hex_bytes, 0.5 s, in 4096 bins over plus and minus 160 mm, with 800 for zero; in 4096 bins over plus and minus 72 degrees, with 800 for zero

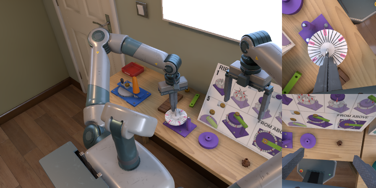R 304 669 690, 0 100 0, 64 0 -77, 128. L 65 866 920, 0 100 0, -97 0 -26, 0. Camera 944, -7 63 77, 99 11 0

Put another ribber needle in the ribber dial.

80080180080080080000080680182F7FF801808FFB
